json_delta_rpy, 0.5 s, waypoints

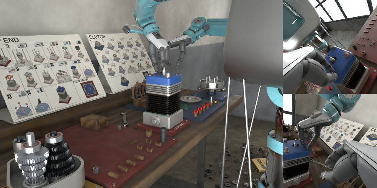R 515 -29 210, -32 39 -86, 52 84 19, 21, tips 15 29 125, 21 65 125, 4 65 125. L 459 94 200, 0 -1 -100, 100 6 0, 0, tips 17 -39 124, 17 -59 125, 7 -45 63. Base. Camera -311 704 340, 80 -55 -23, -57 -82 -1

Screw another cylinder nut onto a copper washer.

{"right": {"position": {"x": 0.1, "y": -0.4, "z": 0.1}, "rotation": {"roll": 0.1, "pitch": 0.0, "yaw": 0.0}, "thumb": {"thumb_x": 0.5, "thumb_y": 0.6, "thumb_z": -0.3}, "index": {"index_x": 0.0, "index_y": 0.1, "index_z": 0.0}, "middle": {"middle_x": 0.0, "middle_y": 0.2, "middle_z": 0.1}}, "left": {"position": {"x": 0.4, "y": -3.5, "z": 0.6}, "rotation": {"roll": 0.6, "pitch": 0.3, "yaw": -16.2}, "thumb": {"thumb_x": -2.7, "thumb_y": -10.8, "thumb_z": -3.9}, "index": {"index_x": 1.5, "index_y": 12.6, "index_z": -4.5}, "middle": {"middle_x": 0.0, "middle_y": -0.1, "middle_z": 0.0}}, "base": {"forward": 0.0, "left": -0.1, "turn_left": 0.0}}
